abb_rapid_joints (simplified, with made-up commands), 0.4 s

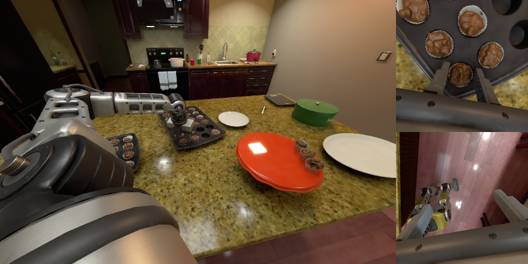R joints 10 136 15 98 140 -104 17, 299 -356 396, 0 0 -100, 0 -100 0, 110. L joints 113 92 -124 106 -103 71 47, 375 494 37, 18 11 -98, 50 -86 0, 43. Torso joints 464. Base. Head 49 35. Camera 97 66 440, 53 62 -58, 76 -65 0
T_ROB_R: MoveAbsJ [9.7,135.8,15.5,98.4,140.5,-103.8,17.4], v10, fine, tool0;
T_ROB_R: g_MoveTo 110.0;
T_ROB_L: MoveAbsJ [113.0,92.4,-124.3,105.7,-103.1,70.7,46.6], v10, fine, tool0;
T_ROB_L: g_MoveTo 43.2;
Set_torso [464.3];
Set_base [0.0,0.0,0.0];
Set_head [49.3,35.5];

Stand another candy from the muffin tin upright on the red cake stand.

T_ROB_R: MoveAbsJ [9.8,135.7,15.4,98.4,140.5,-103.9,17.4], v10, fine, tool0;
T_ROB_L: MoveAbsJ [113.7,92.9,-122.7,106.3,-102.7,72.9,46.3], v20, fine, tool0;
T_ROB_L: g_MoveTo 40.2;
Set_base [-0.3,0.0,0.0];
